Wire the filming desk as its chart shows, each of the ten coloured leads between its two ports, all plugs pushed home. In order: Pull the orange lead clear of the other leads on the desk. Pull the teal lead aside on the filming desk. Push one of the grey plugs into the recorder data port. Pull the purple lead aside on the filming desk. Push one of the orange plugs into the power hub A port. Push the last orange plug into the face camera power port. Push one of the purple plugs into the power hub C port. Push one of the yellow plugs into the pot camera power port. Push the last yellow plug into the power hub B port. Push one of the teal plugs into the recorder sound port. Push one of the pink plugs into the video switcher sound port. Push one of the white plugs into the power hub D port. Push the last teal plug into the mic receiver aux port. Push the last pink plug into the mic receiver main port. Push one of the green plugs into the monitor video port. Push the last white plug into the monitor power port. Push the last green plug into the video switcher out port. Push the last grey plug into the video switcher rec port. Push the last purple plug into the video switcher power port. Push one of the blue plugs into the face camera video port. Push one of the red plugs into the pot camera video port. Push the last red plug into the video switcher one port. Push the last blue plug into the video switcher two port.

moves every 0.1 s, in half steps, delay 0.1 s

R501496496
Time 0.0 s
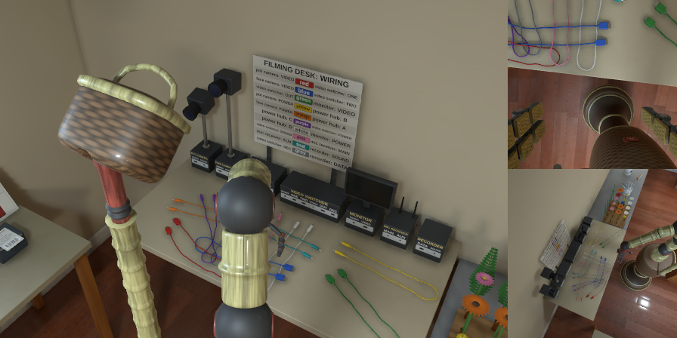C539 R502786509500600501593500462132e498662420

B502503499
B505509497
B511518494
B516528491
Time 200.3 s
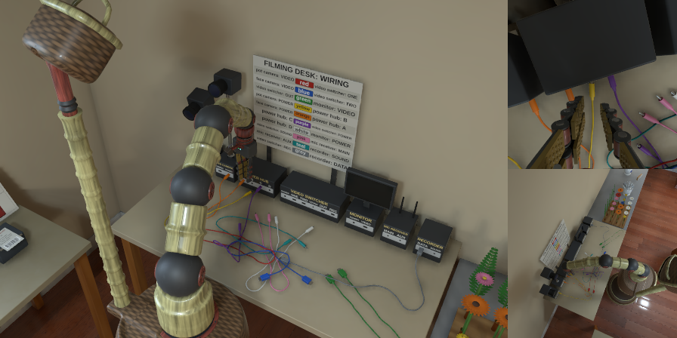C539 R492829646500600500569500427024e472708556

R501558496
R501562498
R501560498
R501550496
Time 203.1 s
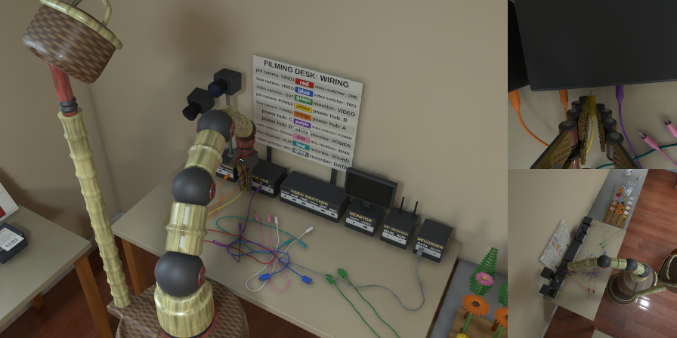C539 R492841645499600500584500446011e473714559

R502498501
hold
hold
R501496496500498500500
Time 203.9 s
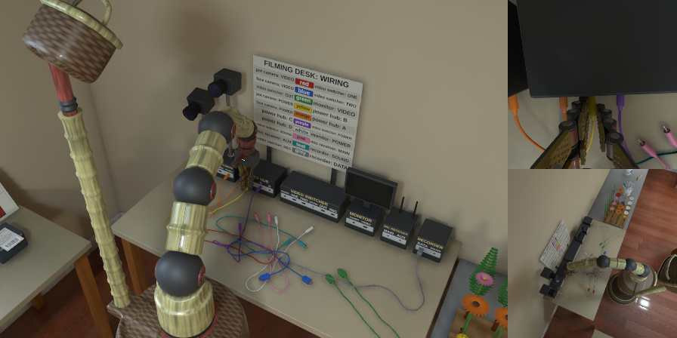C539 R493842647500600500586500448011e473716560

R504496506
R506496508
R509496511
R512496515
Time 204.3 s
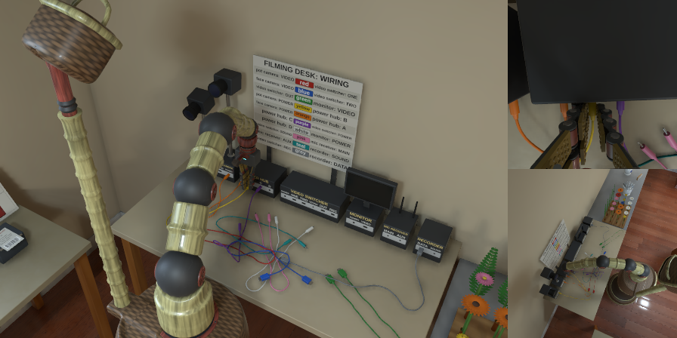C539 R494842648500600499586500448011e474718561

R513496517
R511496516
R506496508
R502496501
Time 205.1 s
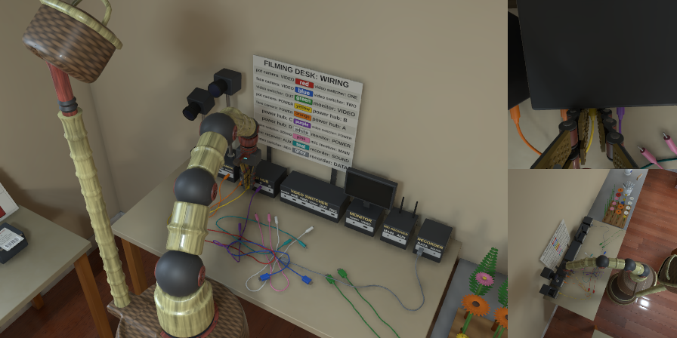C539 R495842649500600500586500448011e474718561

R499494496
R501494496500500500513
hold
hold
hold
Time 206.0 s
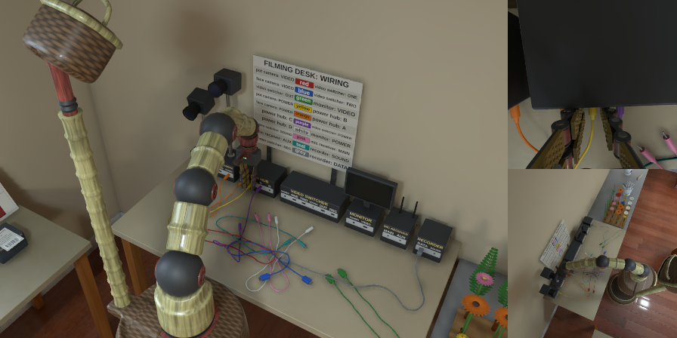C539 R495842649500600500586500448024e474718561

R493462477
R493452451500502500500
R500452429500504500500
R524464413500508500500
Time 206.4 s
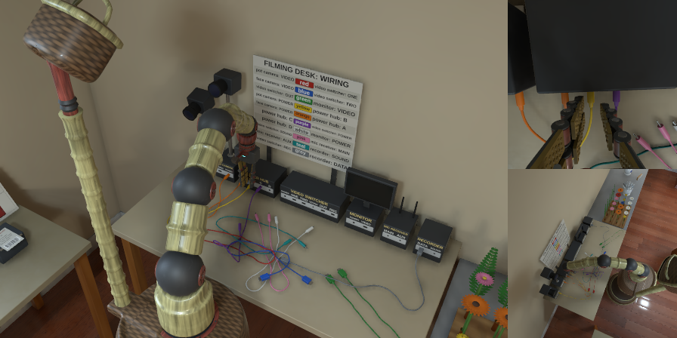C539 R493835642500600501585500448024e473706554

R548474406499512502500
R559484404497514501500
R559484406498514499500
R559482406498514499500
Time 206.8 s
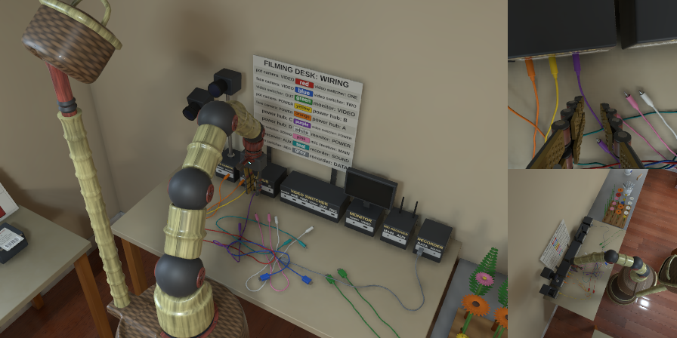C539 R503830622500600501580501440024e478695541

R557480403498514499500
R560482402498514499500
R559484404498514499500
R559482404498514499500
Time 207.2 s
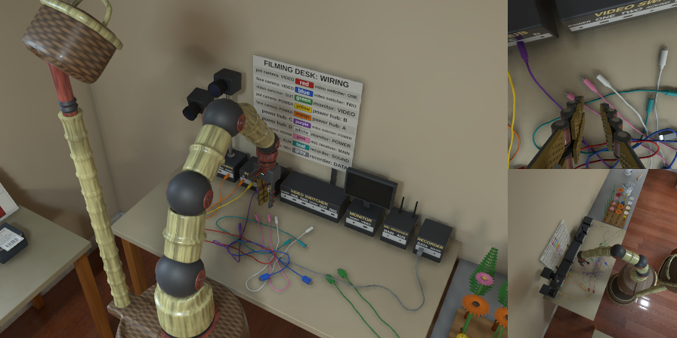C539 R515827601500600501573501432024e483686528

R559484406498514499500
R553494414498514499500
R545506426498512499500
R530518453
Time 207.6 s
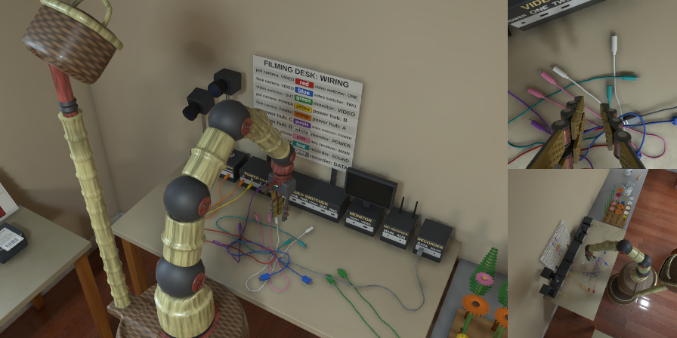C539 R527825582500600501566501425024e487682518

R514524477498502499500
R503516492
R501504498
hold
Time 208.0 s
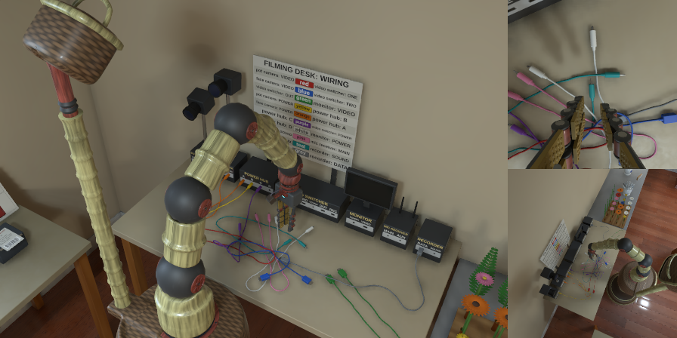C539 R530830578500600501564500423024e489684519

hold
R499516497500500500492
R499538497
R499558497500498500500
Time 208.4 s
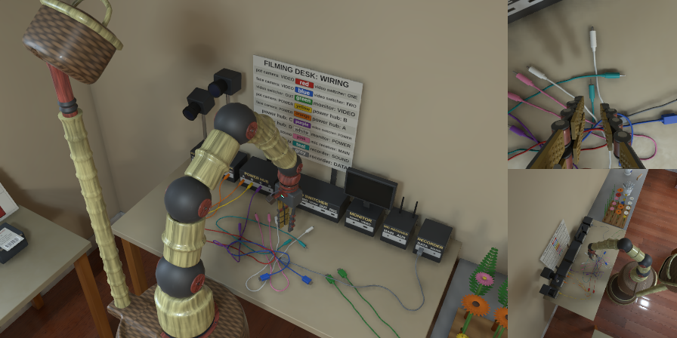C539 R530832577500600500564500423024e490686521

R501562498
R499558497503498499500
R499550496503498499500
R499536496
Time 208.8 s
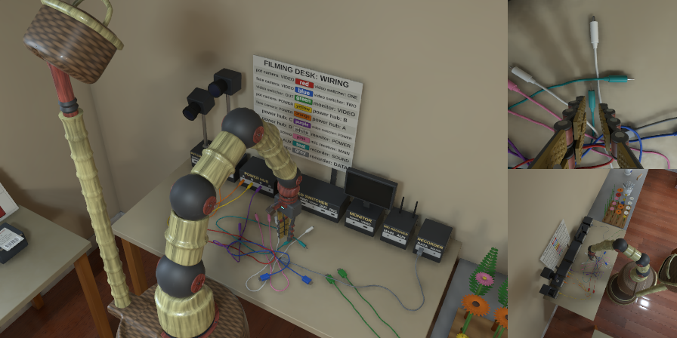C539 R530845578500600500565500424016e493692525

R499522497
R500508500
hold
hold
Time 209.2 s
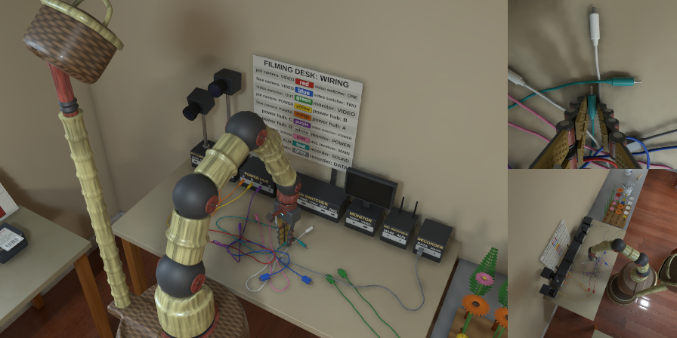C539 R530850578501600501566500424016e495696528

R499500497500500500492
R499500497500500500492
R499500497500500500492
hold
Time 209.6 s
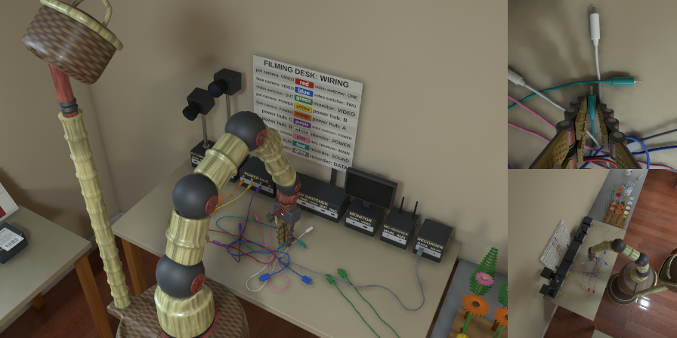C539 R530850578501600500565500424016e495696528

R499500497502500501493
R499498497502500501494
R501498498500500500494
R501498498500500500494
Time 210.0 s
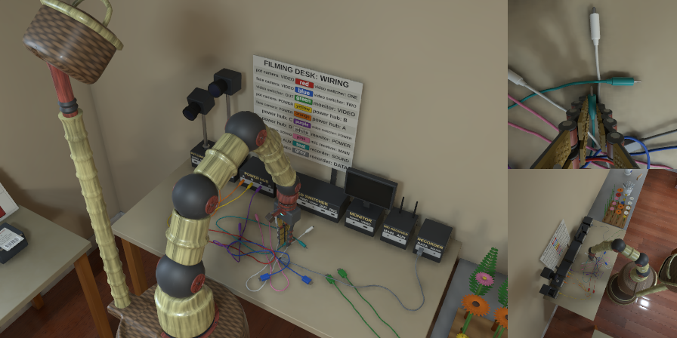C539 R530851578501600501565500424011e495695528

R499498497
hold
hold
hold
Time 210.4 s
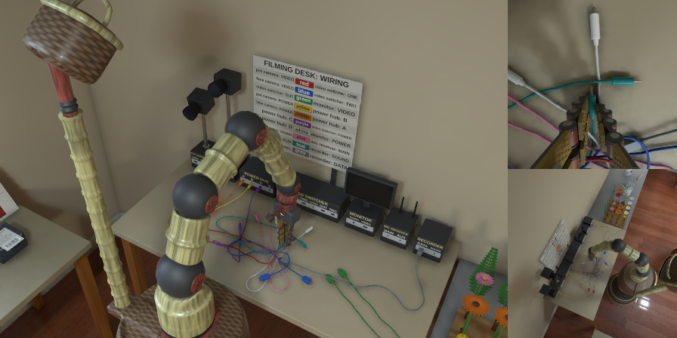C539 R530851577501600501565500424011e495695528

R501476496
R508452490500498500500
R533446469496496499500
R561458444495494496500
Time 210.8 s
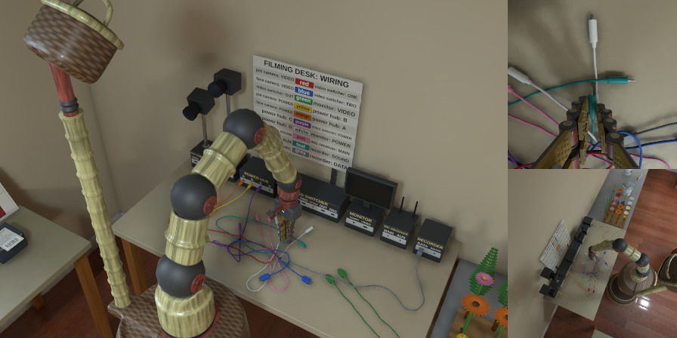C539 R533843575502600500567499425011e494691523

R585474433494494494500
R598488431492492493500
R605494438490492491500
R607492443490492491500
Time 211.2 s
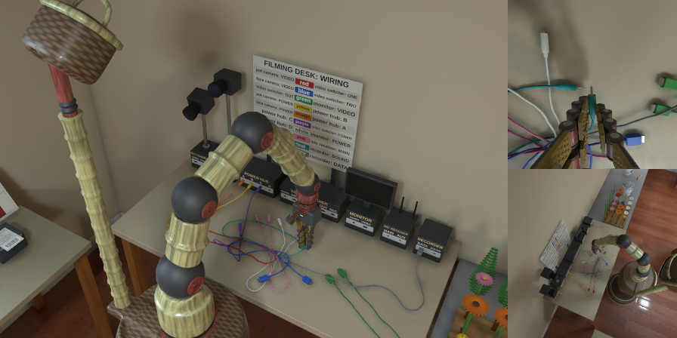C539 R550840562505600496570494429011e500689518

R611488450490492491500
R614486455493492489500
R615488458493492489500
R614488460493492489500
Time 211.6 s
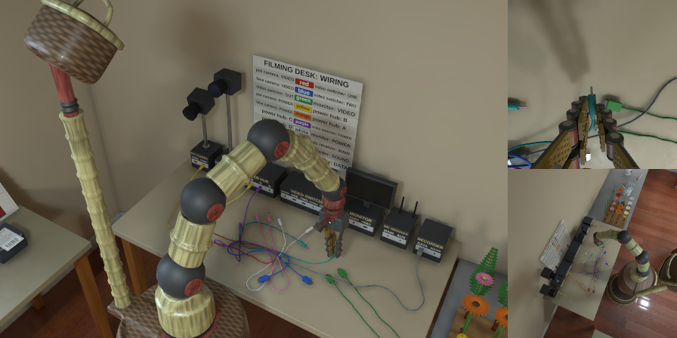C539 R574838551511599491574486434011e509692513

R616486462493492489500
R615486464493492489500
R615484471493492489500
R616484479493492489500
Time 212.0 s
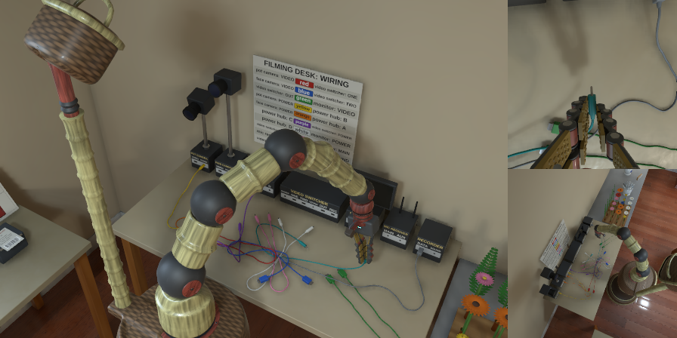C539 R603836542518597487577478440011e523700509

R619482489493490489500
R620482495494490487500
R617482503494490487500
R614486506494492487500
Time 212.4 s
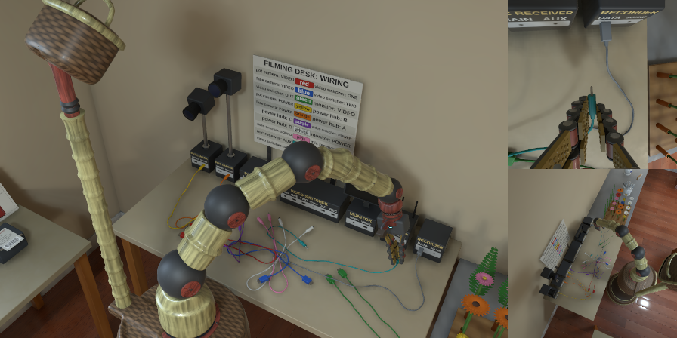C539 R626833540524596484579471445011e531707509

R606496512496492488500
R591510517497492491500
R570526523497494491500
R549536525
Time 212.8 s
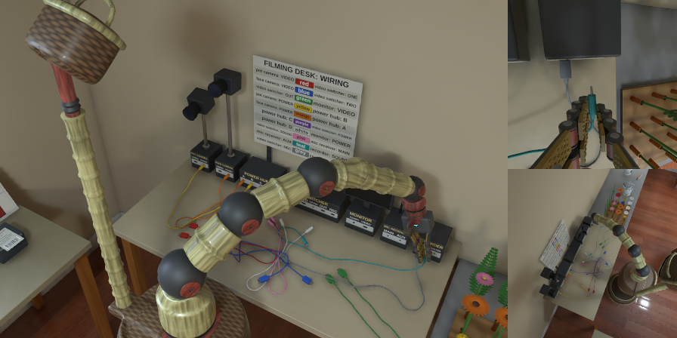C539 R648834542530594481580465451011e541721511

R527536521
R511530516
R503514509
hold
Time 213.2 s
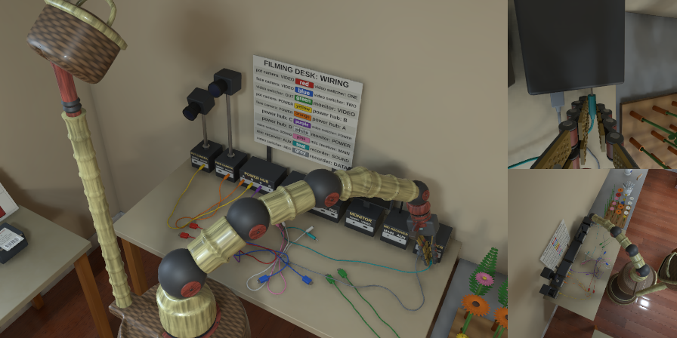C539 R654842547532593481579463452011e546735515

hold
hold
hold
hold
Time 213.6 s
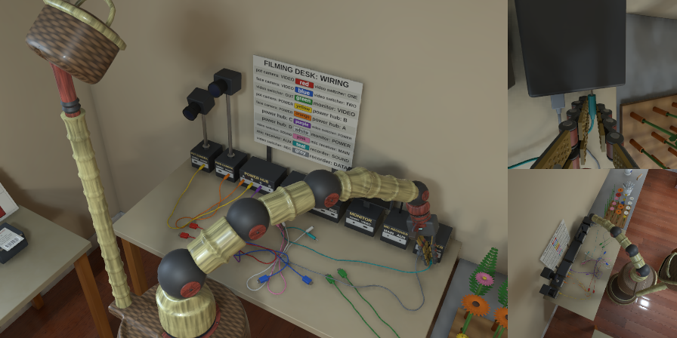C539 R654842547533593481579462452011e546735515

R496496501
R493496502
hold
hold
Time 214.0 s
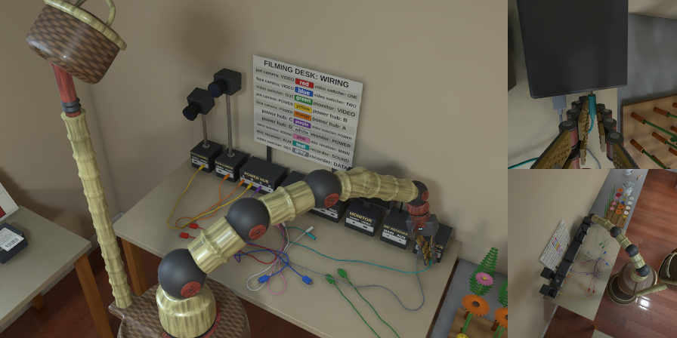C539 R654842547533593481579462452011e545735515

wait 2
R499496502
R502494507
R503494509
R503496511
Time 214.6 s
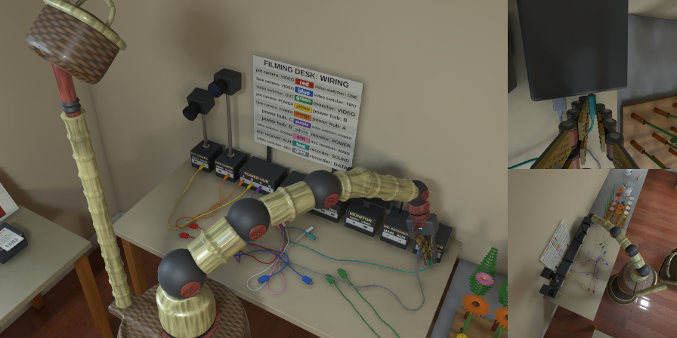C539 R654842548532593481579463452011e546736516

R504496514501498498500
R507494517
R508494520
R510492520
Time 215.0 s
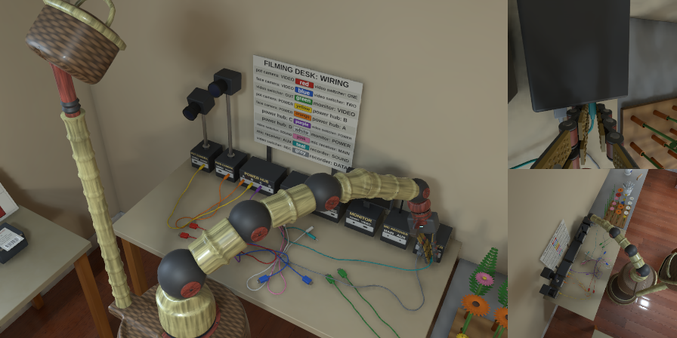C539 R655842550531593480579463452011e547742517

R508494520
R508494515
R503494509
R499492502
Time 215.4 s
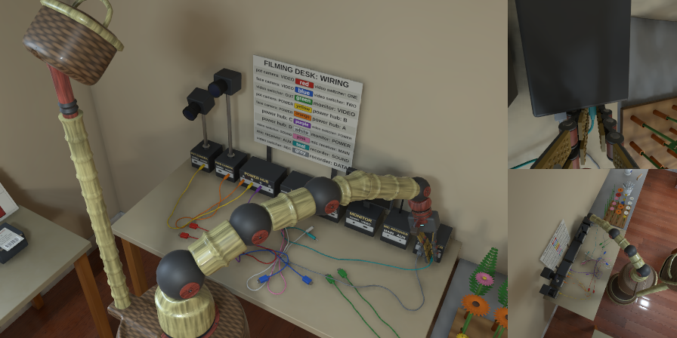C539 R656842550531593479579463452011e547743518

R497492501
hold
hold
R496492501
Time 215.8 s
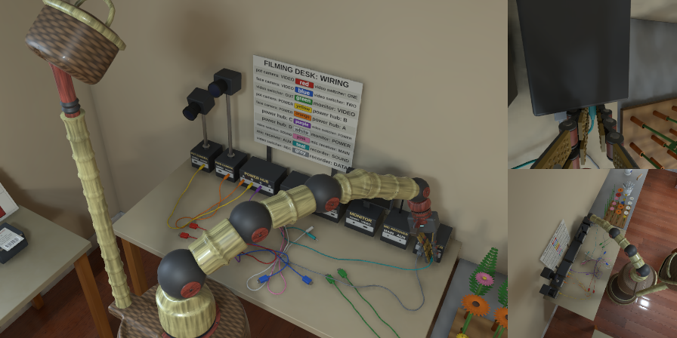C539 R656842550532593480579462452011e547741517

R495492496
R492492493
R490492491
hold
